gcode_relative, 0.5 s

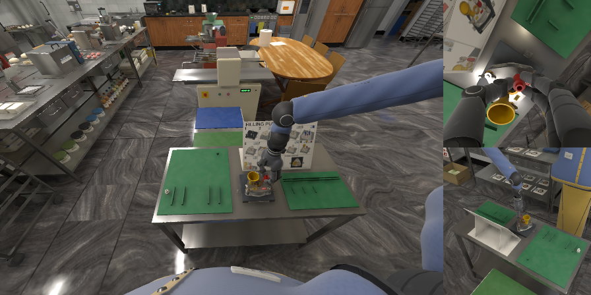R 565 -245 127, -4 -1 -100, -87 -49 4, 11, tips 0 -16 176, 15 15 177, -15 19 178. Base. Camera 137 -10 808, 68 -2 -73, -3 -100 0

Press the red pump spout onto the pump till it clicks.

G91 G1 X-0.7 Y0.2 Z-9.6 A0.3 B-0.1 C0.3 S0.0
